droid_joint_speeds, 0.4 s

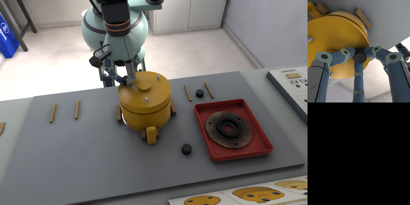R joints -4 20 110 -1 41 167, 442 36 145, 1 0 -100, -95 -31 -1, 20, tips 0 -16 146, 16 11 147, -16 9 147. Torso joints 273. Base. Camera 881 52 518, -66 9 -74, 16 99 -2

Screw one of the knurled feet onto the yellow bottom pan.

[0.00, 0.00, 0.00, 0.01, 0.01, -0.19, 0.80, 0.003, -0.025, 0.006, 0.034, 0.019, 0.011, -0.030, 0.014, 0.008, 0.000, 0.000, 0.000, 0.000]
